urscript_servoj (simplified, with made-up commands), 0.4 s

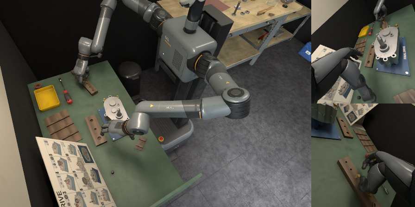R joints 94 82 -121 114 82 -15 16, 575 -258 884, 0 0 -100, 80 61 1, 10, tips 17 28 107, 26 65 109, 6 44 75, -13 40 67. L joints 106 87 -114 117 114 -31 -15, 560 220 979, 0 -1 -100, -64 77 -1, 96, tips 17 22 117, 30 -115 118, 6 -116 119, -19 -116 116. Torso joints 639. Base. Camera 689 599 1807, -37 -44 -82, -85 52 10
right: servoj([1.6470, 1.4383, -2.1100, 1.9824, 1.4249, -0.2676, 0.2874])
right: rq_move(228)
right: set_thumb([0.017, 0.028, 0.107])
right: set_index([0.026, 0.065, 0.109])
right: set_middle([0.006, 0.044, 0.075])
right: set_ring([-0.013, 0.040, 0.067])
left: servoj([1.8534, 1.5100, -1.9953, 2.0398, 1.9814, -0.5342, -0.2547])
left: rq_move(0)
left: set_thumb([0.017, 0.022, 0.117])
left: set_index([0.030, -0.115, 0.118])
left: set_middle([0.006, -0.116, 0.119])
left: set_ring([-0.019, -0.116, 0.116])
set_torso([0.639])
set_base([0.000, 0.000, 0.0000])

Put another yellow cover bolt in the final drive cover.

right: servoj([1.5648, 1.4009, -2.0987, 1.9462, 1.2892, -0.2269, 0.3887])
right: set_middle([0.006, 0.044, 0.074])
right: set_ring([-0.013, 0.040, 0.066])
left: servoj([1.8538, 1.5109, -1.9956, 2.0410, 1.9806, -0.5341, -0.2540])
left: set_index([0.031, -0.116, 0.118])
left: set_middle([0.006, -0.115, 0.120])
left: set_ring([-0.019, -0.115, 0.116])
set_base([0.000, 0.000, -0.0001])
